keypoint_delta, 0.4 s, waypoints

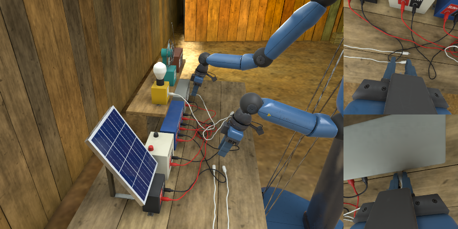R 131 721 1452, -24 97 4, 17 0 99, 12. L 191 645 809, -34 94 6, 18 0 98, 28. Base. Camera 769, 0 51 86, 100 1 0

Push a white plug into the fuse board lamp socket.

R490499502502500512498500488 L500500500 B500500500
